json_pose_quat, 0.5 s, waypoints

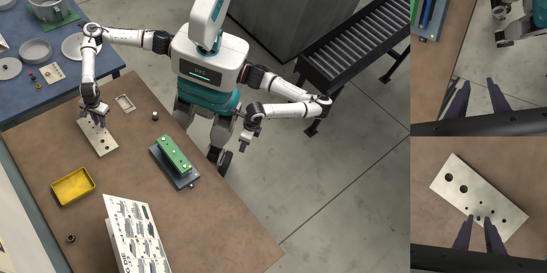R 437 -393 51, 0 0 -100, 0 -100 0, 26. L 331 300 182, 0 0 -100, -100 1 0, 40. Base. Camera 1100 339 1453, -50 -14 -86, -39 92 7
{"right": {"position": [0.437, -0.393, 0.051], "rotation": [0.002, 1.000, -0.001, 0.000], "gripper": 0.026}, "left": {"position": [0.331, 0.300, 0.182], "rotation": [0.002, -0.702, 0.712, -0.001], "gripper": 0.040}, "base": [0.000, 0.000, 0.000]}

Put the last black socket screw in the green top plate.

{"right": {"position": [0.436, -0.392, 0.039], "rotation": [0.000, 1.000, -0.001, 0.001]}}
